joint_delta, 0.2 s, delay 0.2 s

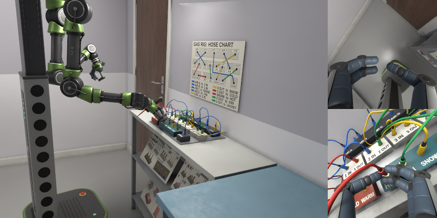R joints 28 -13 98 70 -50 52, 534 -346 915, 72 -21 -66, -51 -81 -30, 0, tips 0 -10 129, 12 12 132, -12 4 128. L joints 26 -14 140 27 -110 100, 359 341 1058, 11 33 -94, 48 -84 -24, 16, tips 0 17 130, 12 -16 131, -12 -16 130. Torso joints 743. Base. Camera -287 -1556 1334, 54 81 -24, 84 -55 3

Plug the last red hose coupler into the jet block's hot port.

R493508473521518477499t500504497i500494497m500500500 L500500500500500500501t500500500i500501500m500501500 B500500500
